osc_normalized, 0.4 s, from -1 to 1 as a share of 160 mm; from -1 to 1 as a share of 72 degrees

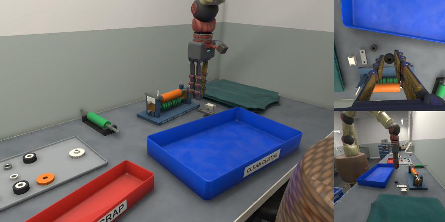R 650 -171 128, 0 0 -100, -18 98 0, 25. Base. Camera 28 470 434, 72 -58 -39, -62 -79 2

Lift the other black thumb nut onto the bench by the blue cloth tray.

[0.001, -0.003, -0.500, 0.000, -0.004, -0.003, 0.75, 0.000, 0.000, 0.000]
